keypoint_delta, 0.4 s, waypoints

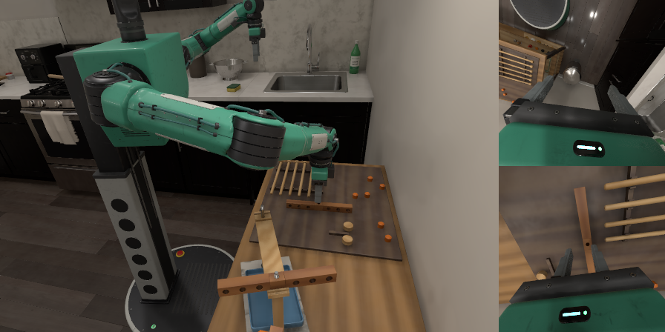R 183 605 811, -1 100 0, 21 1 98, 37. L 13 266 1444, 0 100 0, 8 0 100, 110. Base. Camera 1504, -4 51 86, 100 8 0

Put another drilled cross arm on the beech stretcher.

R505506512500500501501499501 L499499499501500500501501500 B500500500
